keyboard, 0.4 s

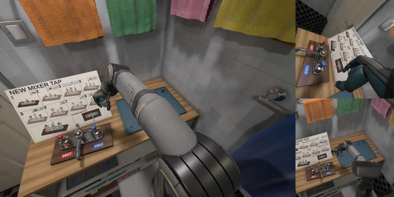R -194 392 353, 0 100 0, -91 0 42, 18, tips 13 18 104, 13 61 105, 5 36 63. Base. Camera 623, 0 69 72, 100 0 0

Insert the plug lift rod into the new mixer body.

esc
